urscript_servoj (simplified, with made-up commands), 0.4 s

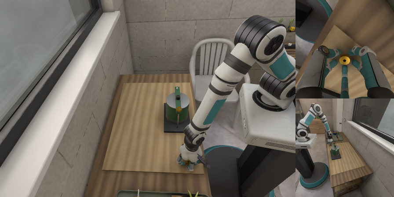R joints -39 37 125 -1 17 43, 376 254 26, 1 0 -100, 100 -6 1, 42, tips 0 -29 147, 27 -9 146, 17 24 147, -17 23 147, -28 -9 147. Torso joints 728. Base. Camera 411 694 903, 23 -67 -70, -96 -27 -6
servoj([-0.6779, 0.6489, 2.1882, -0.0144, 0.3000, 0.7513])
rq_move(187)
set_thumb([0.000, -0.029, 0.147])
set_index([0.027, -0.009, 0.146])
set_middle([0.017, 0.024, 0.147])
set_ring([-0.017, 0.023, 0.147])
set_little([-0.028, -0.009, 0.147])
set_torso([0.728])
set_base([0.000, 0.000, 0.0000])

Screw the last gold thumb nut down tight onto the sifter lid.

rq_move(209)
set_thumb([0.000, -0.022, 0.147])
set_index([0.021, -0.006, 0.147])
set_middle([0.013, 0.018, 0.147])
set_ring([-0.012, 0.017, 0.147])
set_little([-0.021, -0.007, 0.147])
set_base([0.000, 0.000, 0.0001])
